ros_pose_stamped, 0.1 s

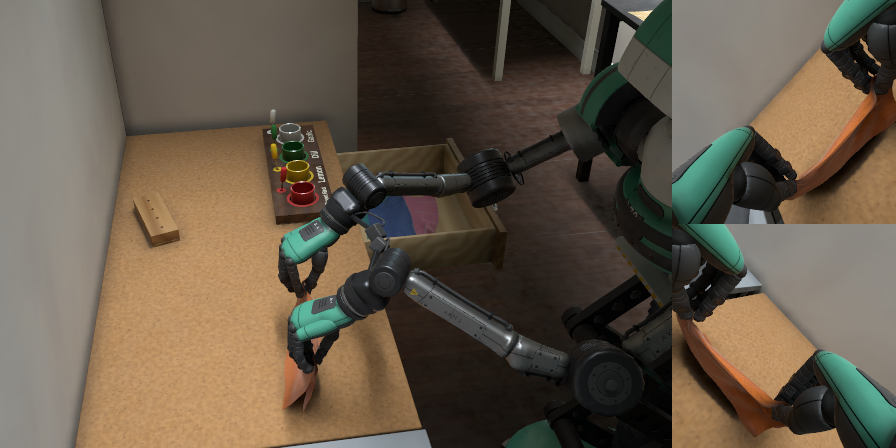R 687 -66 902, 11 -1 -99, 96 24 11, 0, tips 13 36 126, 17 49 125, 5 48 125, -12 47 122, -27 49 110. L 685 100 902, 9 0 -100, -97 24 -9, 0, tips 15 -37 125, 22 -50 126, 4 -48 126, -13 -47 122, -28 -49 109. Base. Camera 749 1000 1763, -10 -82 -56, -99 13 -1
right_pose: {position: {x: 0.6875, y: -0.0661, z: 0.9017}, orientation: {x: 0.615, y: 0.787, z: 0.033, w: 0.047}}
right_gripper: {position: 0.0000}
right_thumb: {thumb_x: 0.0134, thumb_y: 0.0361, thumb_z: 0.1256}
right_index: {index_x: 0.0171, index_y: 0.0491, index_z: 0.1249}
right_middle: {middle_x: 0.0046, middle_y: 0.0481, middle_z: 0.1255}
right_ring: {ring_x: -0.0121, ring_y: 0.0471, ring_z: 0.1215}
right_little: {little_x: -0.0273, little_y: 0.0488, little_z: 0.1096}
left_pose: {position: {x: 0.6850, y: 0.1001, z: 0.9019}, orientation: {x: -0.618, y: 0.785, z: -0.028, w: 0.037}}
left_gripper: {position: 0.0000}
left_thumb: {thumb_x: 0.0153, thumb_y: -0.0374, thumb_z: 0.1249}
left_index: {index_x: 0.0216, index_y: -0.0499, index_z: 0.1255}
left_middle: {middle_x: 0.0038, middle_y: -0.0481, middle_z: 0.1258}
left_ring: {ring_x: -0.0126, ring_y: -0.0469, ring_z: 0.1216}
left_little: {little_x: -0.0276, little_y: -0.0488, little_z: 0.1091}
base: {forward: 0.0000, left: 0.0000, turn_left: 0.000}

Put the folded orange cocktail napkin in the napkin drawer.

right_pose: {position: {x: 0.6708, y: -0.0658, z: 0.9142}, orientation: {x: 0.614, y: 0.787, z: 0.039, w: 0.055}}
right_thumb: {thumb_x: 0.0176, thumb_y: 0.0619, thumb_z: 0.1158}
right_index: {index_x: 0.0192, index_y: 0.0366, index_z: 0.1198}
right_middle: {middle_x: 0.0049, middle_y: 0.0417, middle_z: 0.1222}
right_ring: {ring_x: -0.0121, ring_y: 0.0471, ring_z: 0.1216}
right_little: {little_x: -0.0274, little_y: 0.0487, little_z: 0.1096}
left_pose: {position: {x: 0.6694, y: 0.1006, z: 0.9151}, orientation: {x: -0.615, y: 0.786, z: -0.035, w: 0.047}}
left_thumb: {thumb_x: 0.0172, thumb_y: -0.0606, thumb_z: 0.1156}
left_index: {index_x: 0.0197, index_y: -0.0374, index_z: 0.1203}
left_middle: {middle_x: 0.0046, middle_y: -0.0411, middle_z: 0.1222}
left_ring: {ring_x: -0.0126, ring_y: -0.0468, ring_z: 0.1216}
left_little: {little_x: -0.0276, little_y: -0.0489, little_z: 0.1091}
